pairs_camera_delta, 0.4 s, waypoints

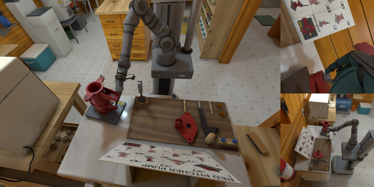R -138 37 793, -29 83 47, 1 49 -87, 47, tips 13 -4 105, 14 74 107, 5 36 63. Base. Camera 722, -9 -63 -78

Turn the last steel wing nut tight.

position x=-25 y=+6 z=-1 rotation rx=+0.1 ry=+0.0 rz=+0.0 grip=+6 thumb thumb_x=+0 thumb_y=+0 thumb_z=+0 index index_x=+0 index_y=+13 index_z=-3 middle middle_x=+0 middle_y=+0 middle_z=+0 | base forward=+0 left=+0 turn_left=+0.0
